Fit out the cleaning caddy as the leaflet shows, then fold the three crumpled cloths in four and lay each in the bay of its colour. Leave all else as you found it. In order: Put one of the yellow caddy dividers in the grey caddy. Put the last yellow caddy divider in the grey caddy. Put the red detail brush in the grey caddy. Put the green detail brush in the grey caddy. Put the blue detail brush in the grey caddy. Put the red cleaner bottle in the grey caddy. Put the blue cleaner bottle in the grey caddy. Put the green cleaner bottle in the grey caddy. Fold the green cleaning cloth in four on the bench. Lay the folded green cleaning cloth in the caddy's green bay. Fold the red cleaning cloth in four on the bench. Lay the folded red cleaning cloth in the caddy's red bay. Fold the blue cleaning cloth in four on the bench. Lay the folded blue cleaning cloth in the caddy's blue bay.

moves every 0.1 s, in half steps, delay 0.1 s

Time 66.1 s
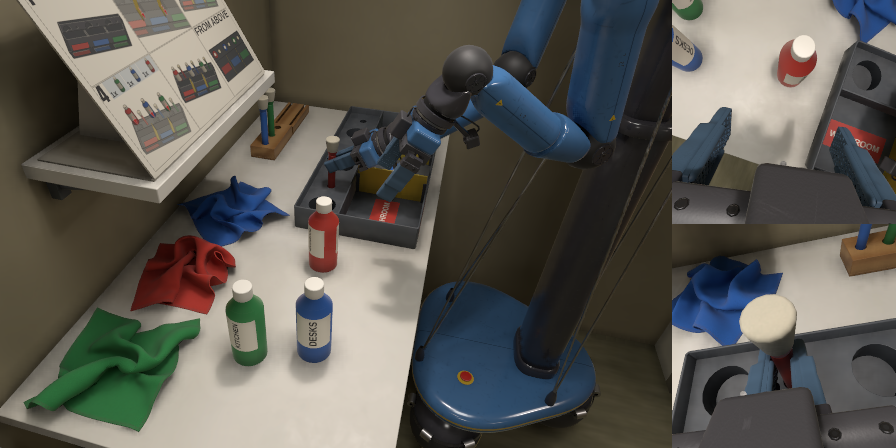C538 R500651502417552521525499597017e609606539 L525620437453588503507500600094e619607455

hold
R503498500500500500500
R503498500
hold
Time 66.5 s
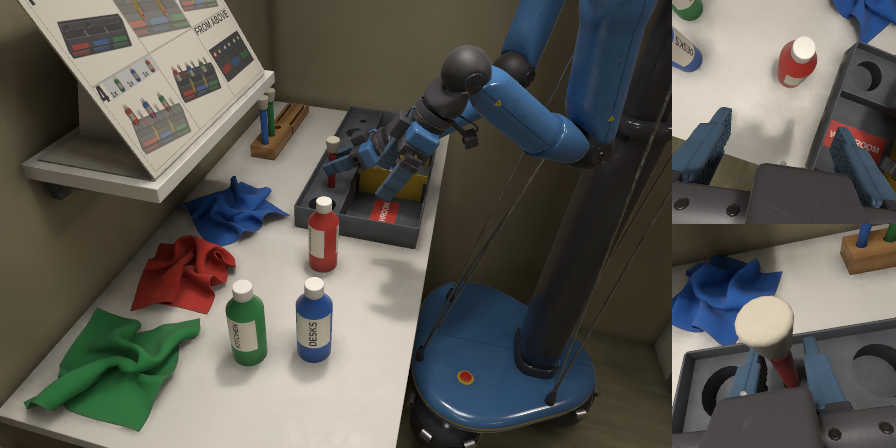C538 R500651502418553521525499597036e609606539 L525620437453588503507500600094e619607455

hold
hold
R504496498
R511492499
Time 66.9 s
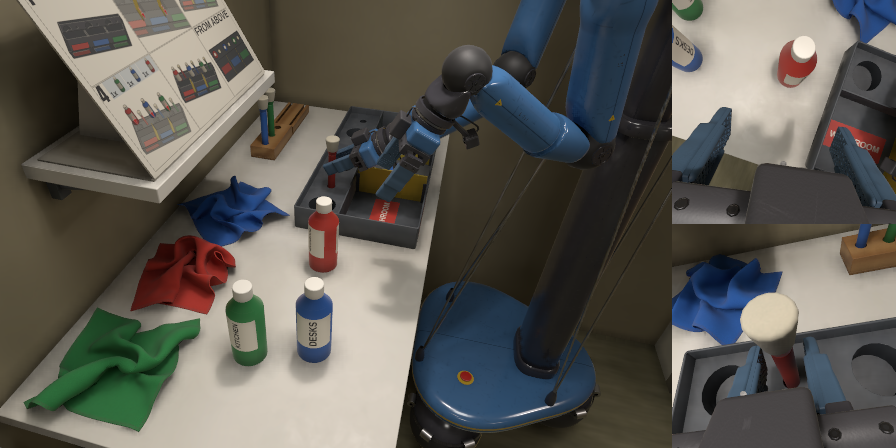C538 R500651502418553521525499597036e610606539 L525620437453588503507500600094e619607455

R521486497
R529482496
R536478501
R535476511498500499500
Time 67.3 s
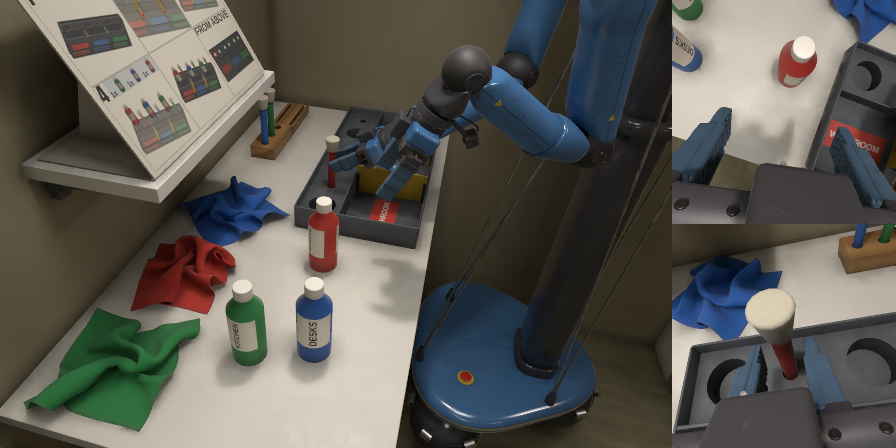C538 R505649501418553521524499597036e613607541 L525620437453588503507500600094e619607455

R528476526
R520480545
R509484565
R500486578
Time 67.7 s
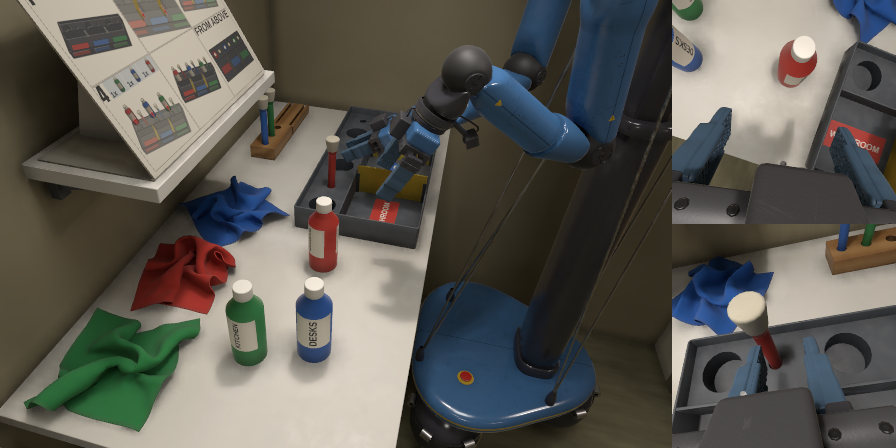C538 R511644507418554521524500597036e620609547 L525620437453588503507500600094e619607455

R488490581
R477494577
R464498572
R454502568
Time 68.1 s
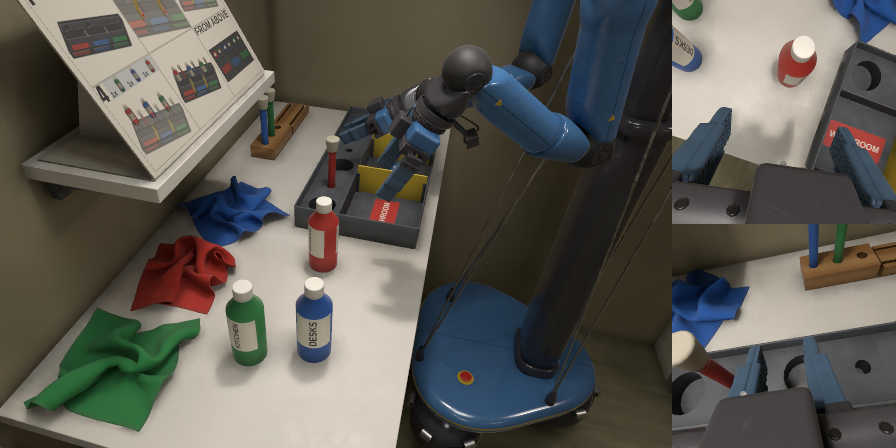C538 R509641524418554520524500597036e625609553 L525620437453588503507500600094e619607455

R445504566
R442504566
R444504565
R444504565
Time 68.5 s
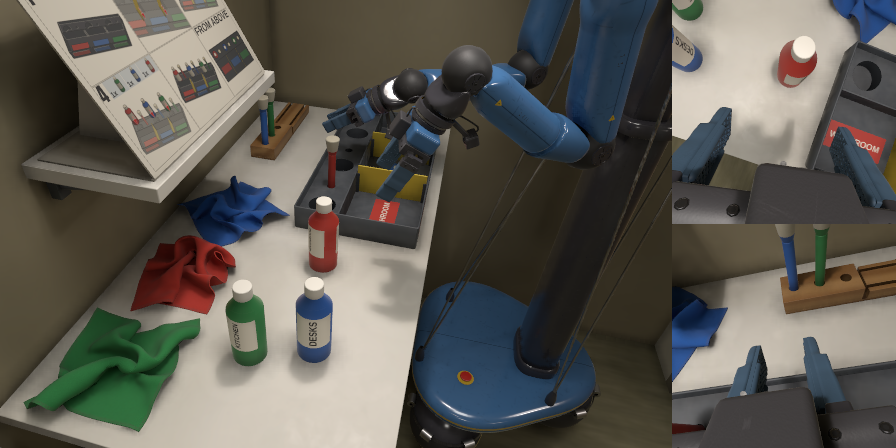C538 R497642539418554521524500597036e621609552 L525620437453588503507500600094e619607455

R444504565
R444504565
R443508559
R442510551
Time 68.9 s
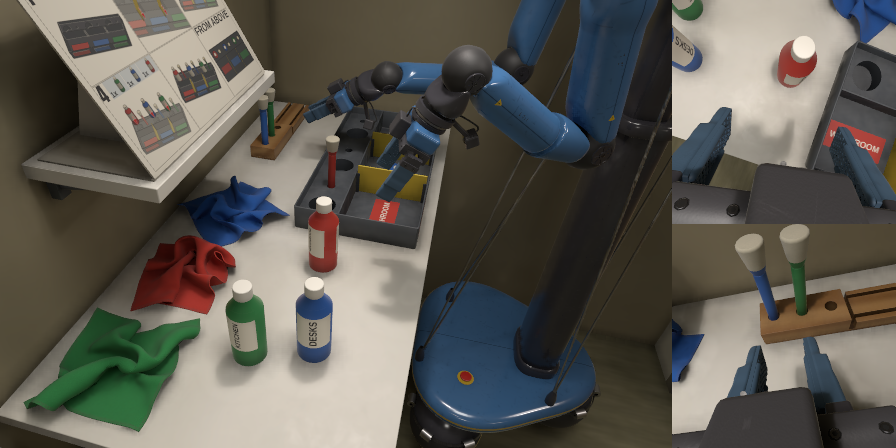C538 R485643553418553521524500597036e612608552 L525620437453588503507500600094e619607455

R443514541
R443516531
R445518519
R447518513
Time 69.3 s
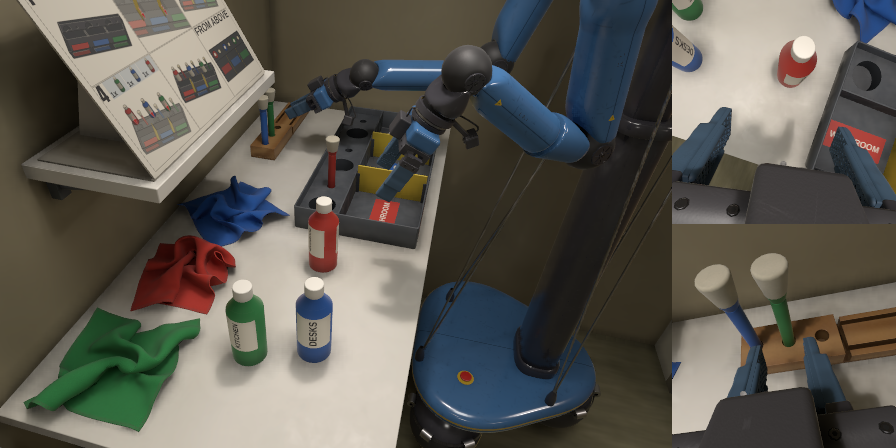C538 R472647563418553521524500597036e599605553 L525620437453588503507500600094e619607455

R454514511
R461510509
R471506507
R478502505
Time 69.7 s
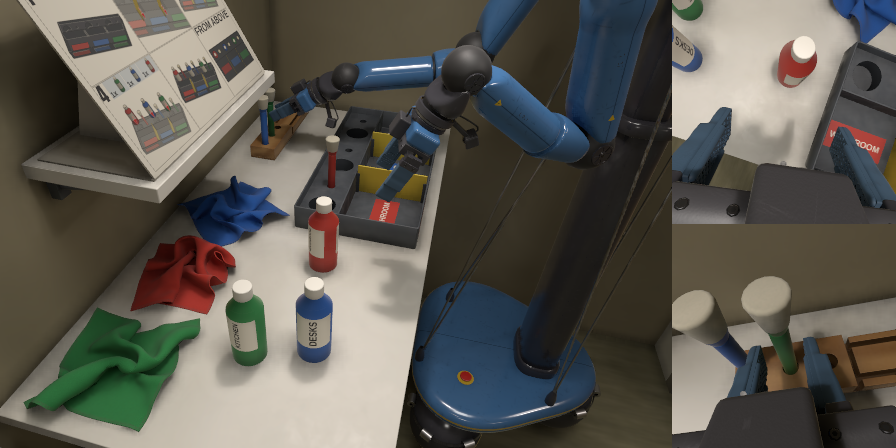C538 R461650566418553521525500597036e587600554 L525620437453588503507500600094e619607455

R485500503
R490500502
hold
R500500500
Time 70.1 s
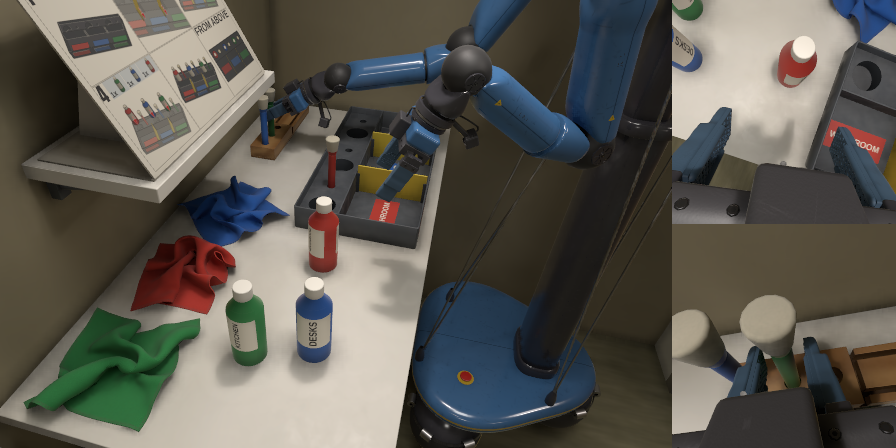C538 R457650567418553521524500597036e582597554 L525620437453588503507500600094e619607455

hold
hold
R500500500500500500464
hold
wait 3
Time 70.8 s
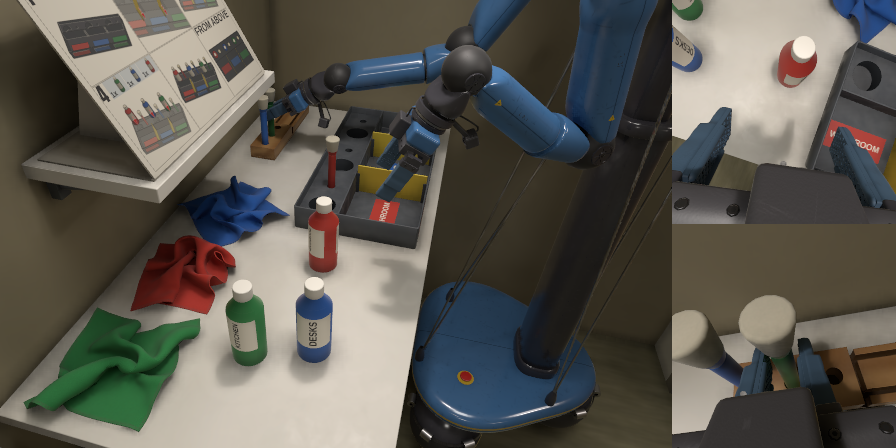C538 R457651567418553521524500597020e582597554 L525620437453588503507500600094e619607455

hold
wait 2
R500494500
R500488500
R500480500
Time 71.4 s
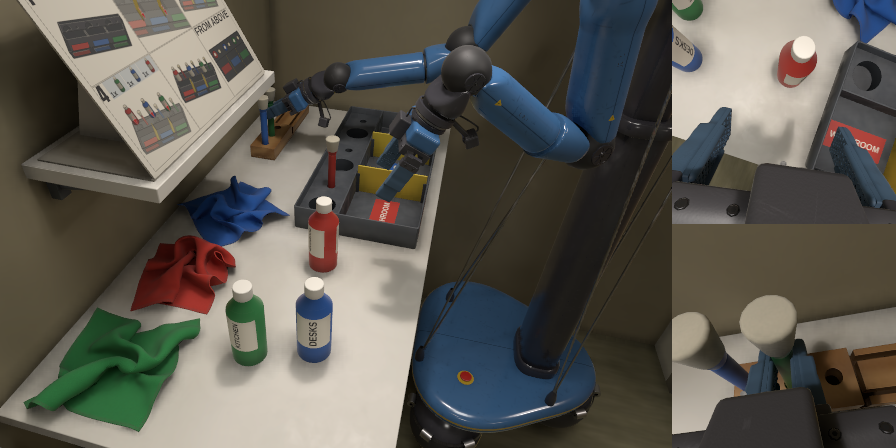C538 R457650567418553521524500597017e582597554 L525620437453588503507500600094e619607455

R501470498
R504462498
R506456499
R513454500
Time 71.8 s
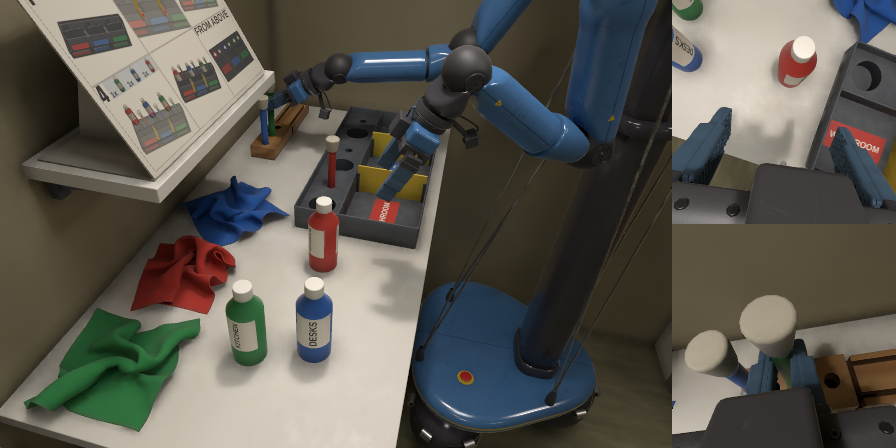C538 R458643567418553521524500597017e584598554 L525620437453588503507500600094e619607455

R522456502
R533464507
R544474513
R556484520
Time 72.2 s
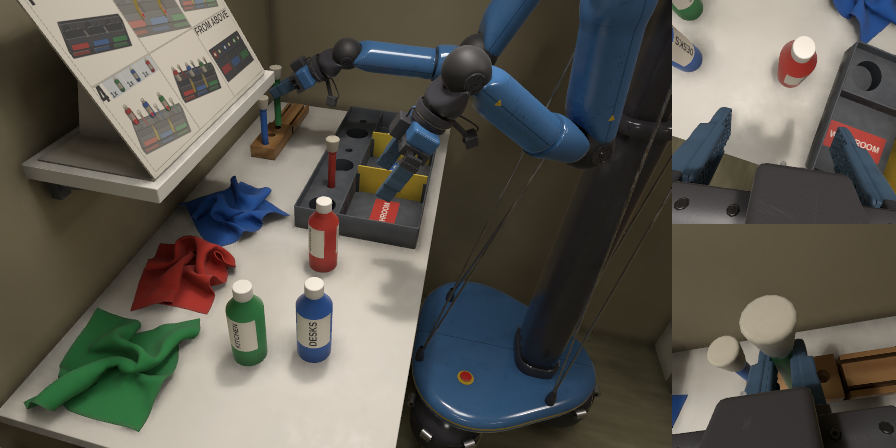C538 R464634567418554521524500597017e590601554 L525620437453588503507500600094e619607455

R565492528
R569498529
R569500529
R568500528
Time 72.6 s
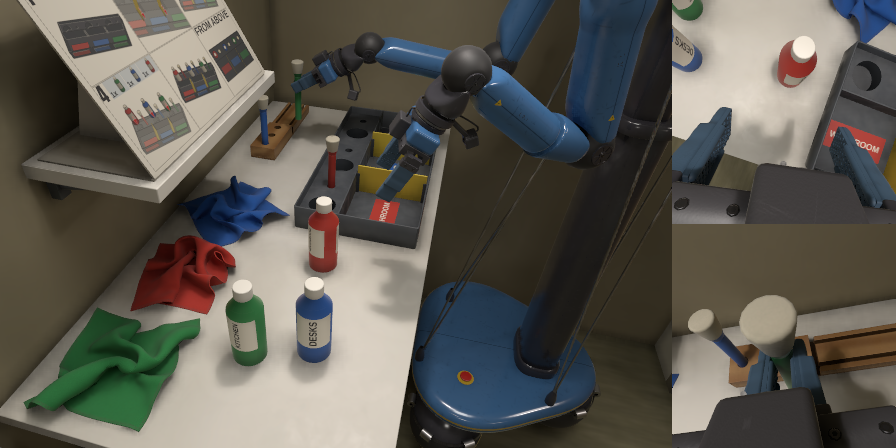C538 R478633573418554521524500597017e604606555 L525620437453588503507500600094e619607455

R569500529
R571500528
R569500529
R569500529
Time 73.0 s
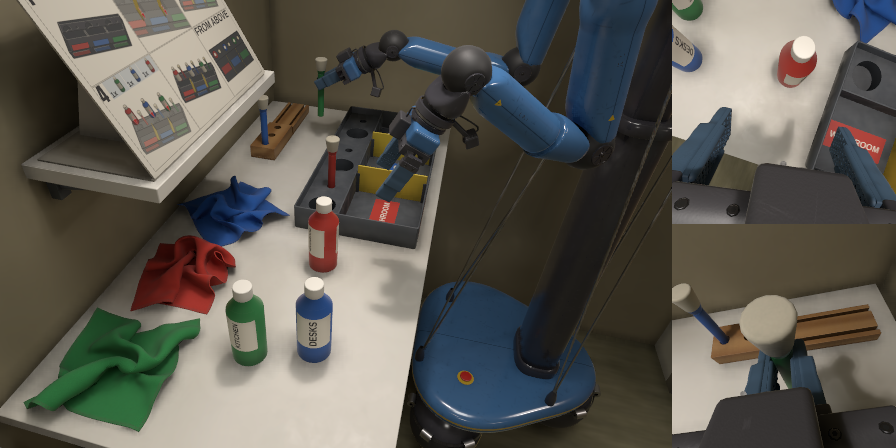C538 R494633579418554521524500597017e619609555 L525620437453588503507500600094e619607455

R569500529
R571502528
R571502528
R568506525
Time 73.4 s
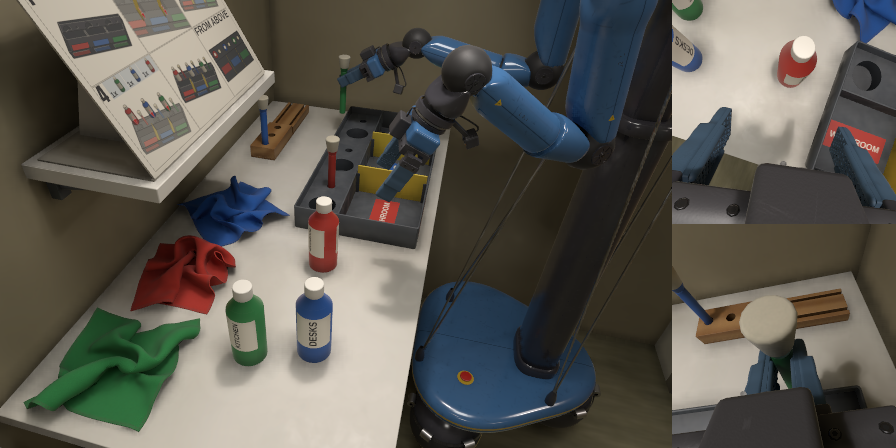C538 R509633586418554521524500597017e632609553 L525620437453588503507500600094e619607455

R562510523
R548516517
R534522512
R518524507
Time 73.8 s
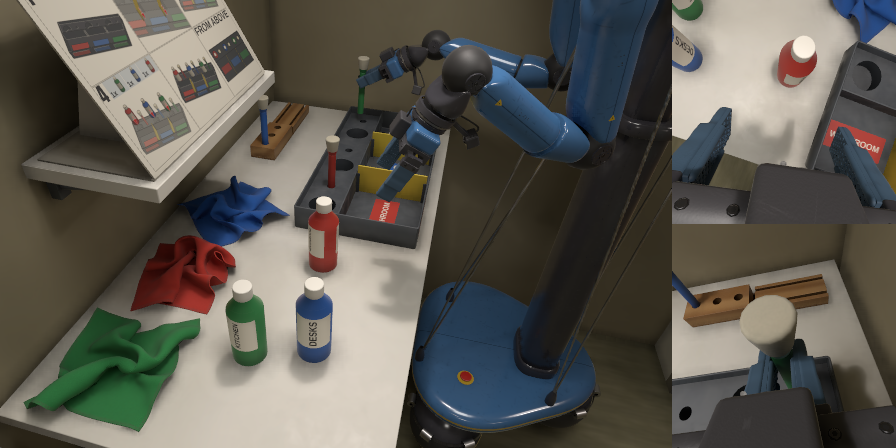C538 R522636590418553521524500597017e643608548 L525620437453588503507500600094e619607455

R507522504
R503518500
R500512500
hold
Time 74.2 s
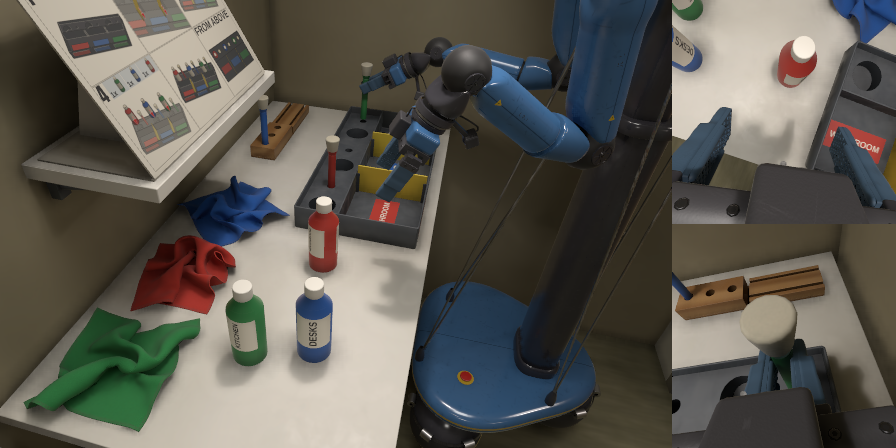C538 R523640591418553521525500597017e645607546 L525620437453588503507500600094e619607455

hold
hold
R501502498
R501504498
R498508499
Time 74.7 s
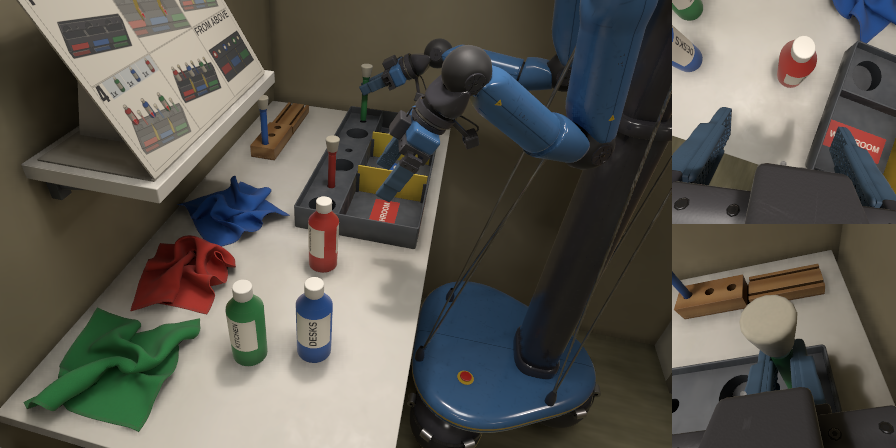C538 R523641590418553521525500597017e645607546 L525620437453588503507500600094e619607455

R498508499
R500508500
R500510500
R500508500
